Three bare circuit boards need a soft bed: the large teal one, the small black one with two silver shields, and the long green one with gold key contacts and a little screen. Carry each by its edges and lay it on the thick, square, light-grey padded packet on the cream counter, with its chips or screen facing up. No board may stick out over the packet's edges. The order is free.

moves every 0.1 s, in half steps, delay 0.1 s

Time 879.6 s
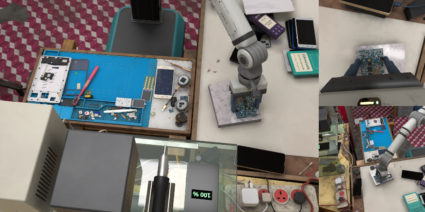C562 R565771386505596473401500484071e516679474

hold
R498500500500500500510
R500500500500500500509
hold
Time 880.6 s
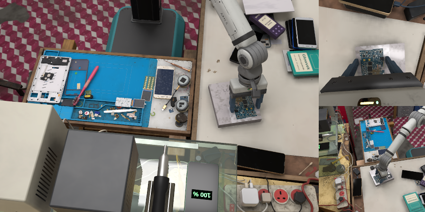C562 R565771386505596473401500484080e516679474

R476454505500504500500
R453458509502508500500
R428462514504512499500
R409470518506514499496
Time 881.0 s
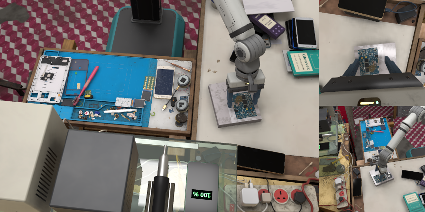C562 R560762387504596473401500487076e514666474

R396480519506516499500
R394490519508520502496
R394496519508520502500
R396498519506518499496
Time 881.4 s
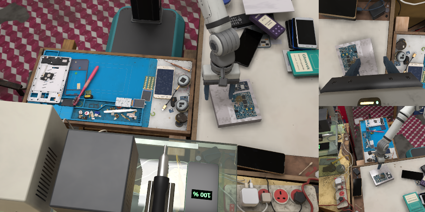C562 R539758391501597477400501500068e504649474

R394498519506518499500
R394500519508520500496
R394504519508520500500
R394506519508520500496
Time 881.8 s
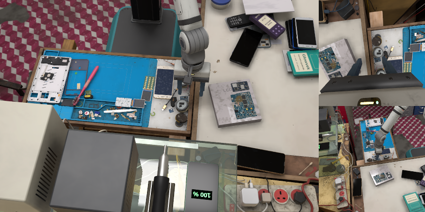C562 R516758395499598482401502514060e492641473

R396514519506518501500
R400526518506516501496
R407534516506516501500
R417538516504514501500
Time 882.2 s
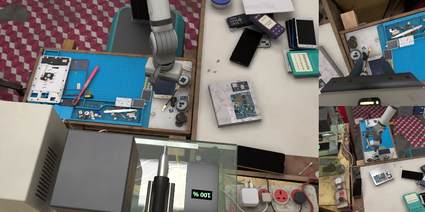C562 R493761399497599487404501527052e481638471

R438534514504510501500
R460524508502506500500
R481510502
R496502501500502500497
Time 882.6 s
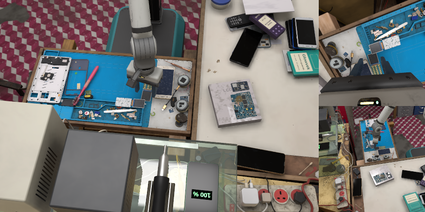C562 R479768402496599490406500535052e473640469

R502500500500500500497
hold
hold
R500498500
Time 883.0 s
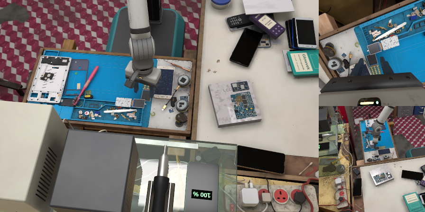C562 R478769402496599490406500535049e473641469

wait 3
R500512500
R500526500
R500532500
R500528500
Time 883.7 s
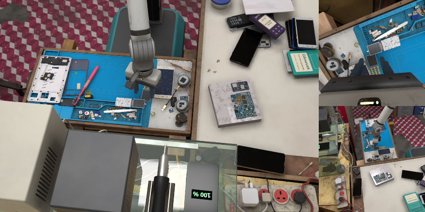C562 R478771402496599490406500535049e473643468

R500524502
R500520500
R500514500
R500508500
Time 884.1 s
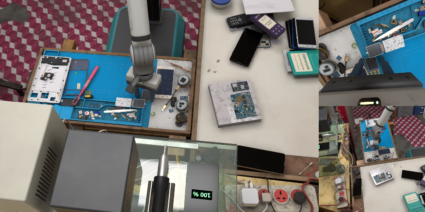C562 R478777402496599490406500535049e473647466

R498504502
R493502503500498500500
R489500504500496500500
R487502505500494500500
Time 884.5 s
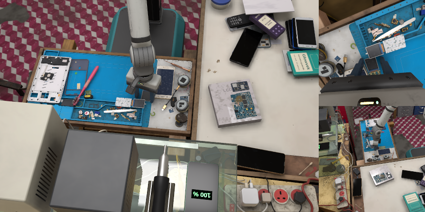C562 R478778402496599490406500535049e473648466

R490502508500490500500
R494502511500490500500
R496504509500494500500
hold
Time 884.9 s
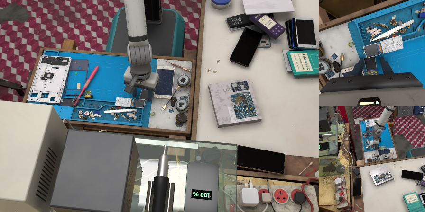C562 R476778403497599490404500529049e472646466

hold
R499504504502500500500
hold
hold
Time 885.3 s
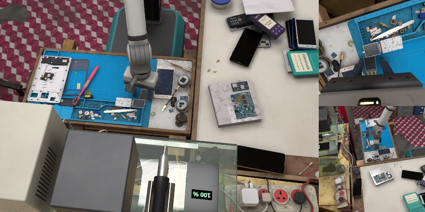C562 R476778404497599490404500528049e472646466

hold
hold
hold
R499502504500500500496
hold
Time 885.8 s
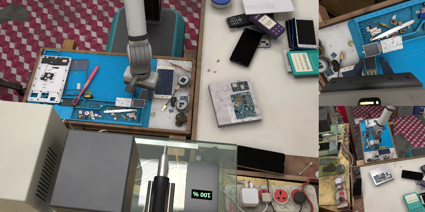C562 R476778404497599490404500528049e472646466

hold
R502502502502502498496
hold
R502502500500500500496
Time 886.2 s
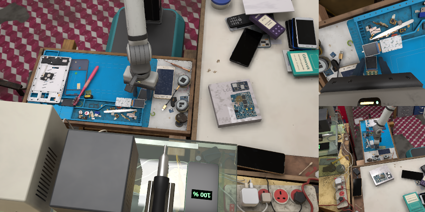C562 R476778404497599490404500528041e472646466

hold
R500502500500500498496
hold
R500502500500500500496
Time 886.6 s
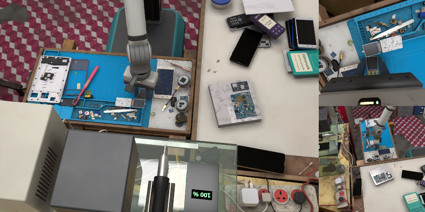C562 R476778404497599490404500528035e472646466

hold
hold
R500502502
R501500506
R502498513
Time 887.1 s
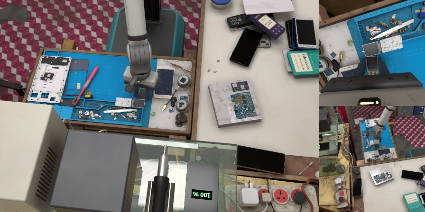C562 R476778404497599490404500528034e472646466

R503492515
R502486511
R501474504
R502464502
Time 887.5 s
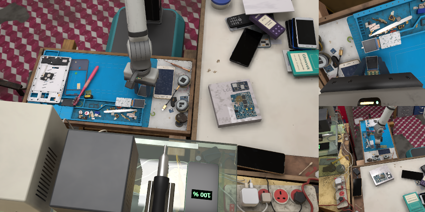C562 R476776407497599490404500528034e472644467

R500458500
R500460500
R500474500
hold
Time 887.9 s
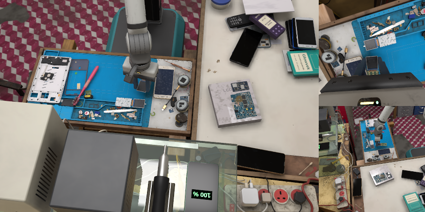C562 R476768407497599490404500528034e472637470

hold
hold
R515490495500498500500
R537480489500494500500
R560470484500490500500
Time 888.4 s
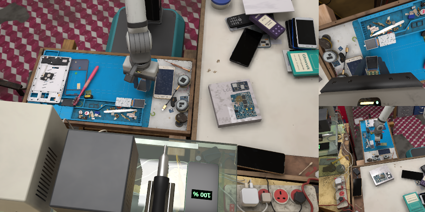C562 R477767406497599490404500527034e472637471

R578464479500488500500
R591468474500484500500
R597476473500482500500
R600486471500482500500
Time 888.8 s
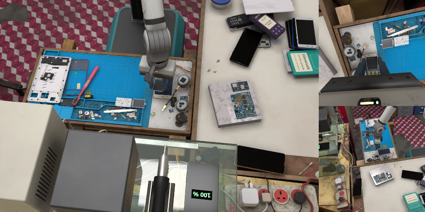C562 R494760402498599490402500518034e481636472

R602492472500482498500
R602500472500480498500
R602502472498480500500
R602506472498482500500
